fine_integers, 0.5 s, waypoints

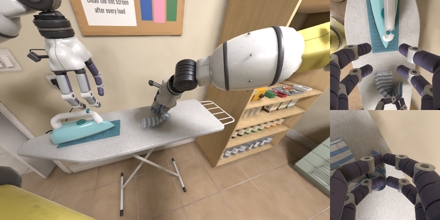R 743 204 990, 54 47 -70, 82 -8 57, 0, tips 28 -16 234, 29 7 234, -29 13 226, -29 -12 226. L 505 456 1112, 12 7 -99, 88 46 14, 63, tips 29 44 234, 29 -44 235, -29 -44 235, -29 44 234. Camera 159 22 1355, 79 20 -58, 25 -97 0
74342,20425,98962,19147,20766,11736,0,2835,-1550,23360,2948,690,23392,-2948,1272,22644,-2948,-1238,22637,50458,45634,111174,15880,26270,1835,6254,2943,4381,23431,2948,-4433,23476,-2948,-4412,23483,-2948,4405,23440

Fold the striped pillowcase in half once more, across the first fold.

70636,17826,94417,16505,23006,9150,0,2926,597,22349,2948,-2553,21591,-2948,110,22100,-2948,-107,22116,50452,45656,111168,15872,26260,1821,6267,2943,4450,23427,2948,-4479,23483,-2948,-4451,23492,-2948,4379,23401
